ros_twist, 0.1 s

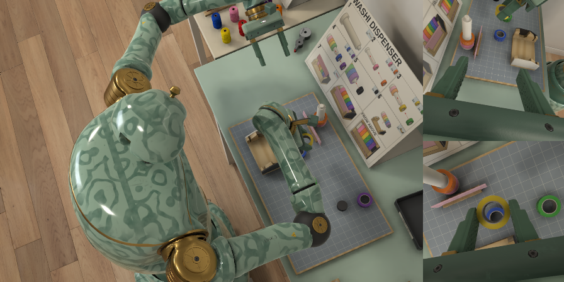R 484 22 112, 45 -9 -89, -17 -99 1, 41. L 500 263 199, 0 -82 -57, -100 0 1, 66. Base. Camera 189 -494 1469, 3 42 -91, 92 -36 -13

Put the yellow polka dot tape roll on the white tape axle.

right_twist: {linear: {x: 0.112, y: 0.111, z: 0.075}, angular: {x: 0.01, y: -0.03, z: -0.02}}
right_gripper: {position: 0.027}
left_twist: {linear: {x: 0.000, y: 0.000, z: 0.000}, angular: {x: 0.00, y: 0.00, z: 0.00}}
left_gripper: {position: 0.066}
cmd_vel: {linear: {x: 0.000, y: 0.000}, angular: {z: 0.00}}
